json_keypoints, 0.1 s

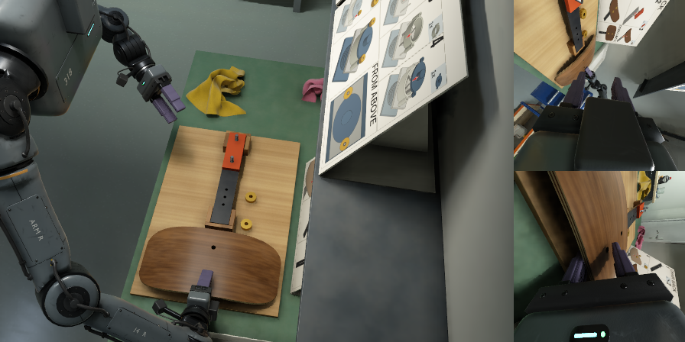R 368 -218 53, -1 87 -50, -1 50 87, 46. L 210 168 232, 70 -60 -38, 45 -4 89, 50. Base. Camera 516 -752 1349, -5 57 -82, 99 15 5
{"right": {"points": [368.2, -321.5, 112.6, 367.7, -234.1, 24.0, 367.4, -201.1, 81.2]}, "left": {"points": [125.4, 240.2, 277.5, 225.5, 166.6, 263.5, 194.1, 169.2, 200.8]}, "base": [0.0, 0.0, 0.000]}

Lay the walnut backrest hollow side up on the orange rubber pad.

{"right": {"points": [368.6, -319.5, 111.7, 368.1, -232.2, 23.1, 367.8, -199.1, 80.2]}, "left": {"points": [125.4, 240.0, 277.4, 225.5, 166.4, 263.5, 194.1, 168.9, 200.8]}, "base": [-0.1, 0.0, 0.000]}
